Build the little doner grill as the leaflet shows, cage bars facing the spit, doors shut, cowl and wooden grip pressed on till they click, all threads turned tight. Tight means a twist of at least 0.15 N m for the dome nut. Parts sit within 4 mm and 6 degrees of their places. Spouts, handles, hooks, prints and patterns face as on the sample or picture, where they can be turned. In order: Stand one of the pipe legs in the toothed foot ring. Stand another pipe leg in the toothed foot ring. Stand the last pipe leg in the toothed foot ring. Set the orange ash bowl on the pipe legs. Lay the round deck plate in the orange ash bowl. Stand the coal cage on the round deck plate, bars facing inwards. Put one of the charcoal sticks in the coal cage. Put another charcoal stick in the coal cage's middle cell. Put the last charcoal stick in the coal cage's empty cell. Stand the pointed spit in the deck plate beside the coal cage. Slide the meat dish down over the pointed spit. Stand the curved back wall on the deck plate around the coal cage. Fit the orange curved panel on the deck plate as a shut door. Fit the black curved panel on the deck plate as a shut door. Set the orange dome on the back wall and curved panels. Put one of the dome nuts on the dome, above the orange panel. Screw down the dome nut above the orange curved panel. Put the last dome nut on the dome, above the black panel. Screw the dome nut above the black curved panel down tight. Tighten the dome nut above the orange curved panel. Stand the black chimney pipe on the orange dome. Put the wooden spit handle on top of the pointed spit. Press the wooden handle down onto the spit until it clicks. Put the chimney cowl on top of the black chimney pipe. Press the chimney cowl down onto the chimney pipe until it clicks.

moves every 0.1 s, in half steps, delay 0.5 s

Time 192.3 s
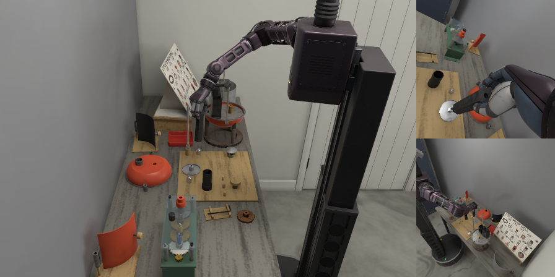C532 R497675584495600493437492423026t513518604i521556606m505557605r491536547l482535543e563603627

R531446593503516497500
R533448595504518496500
R534452593504518496500
R533462589506520494500
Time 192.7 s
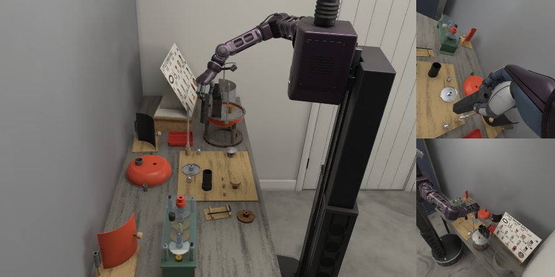C532 R502664603495600495429493430026t513518604i521556606m505557605r491536547l482535543e577596632

R530474583504520493500
R520494557503516494500
R513508532503512497500
R506512511
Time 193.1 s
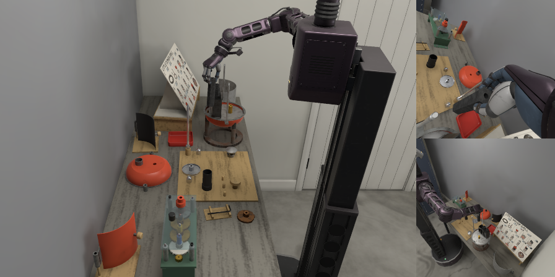C532 R509653623497600496421495439026t513518604i521556606m505557605r491536547l482535543e588590633

hold
R500500497
hold
hold
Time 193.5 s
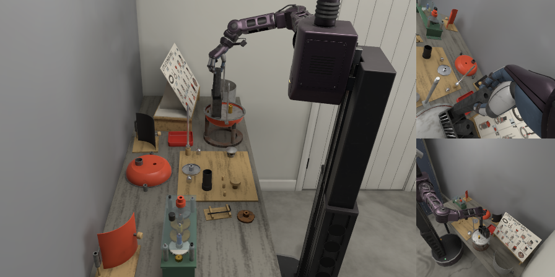C532 R514650638500600499414500449026t513518604i521556606m505557605r491536547l482535543e593588634

hold
hold
R499498496
hold
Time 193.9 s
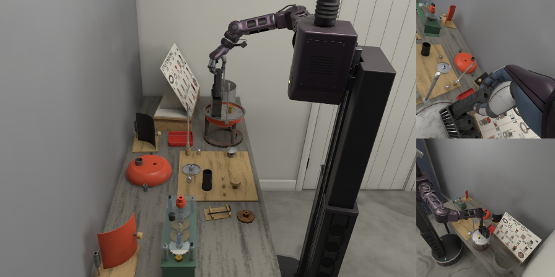C532 R515651639501600500413500451026t513518604i521556606m505557605r491536547l482535543e594588634

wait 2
R500500497
R500504500
R500506500501498499500
R501508499
R500508497
R500508497
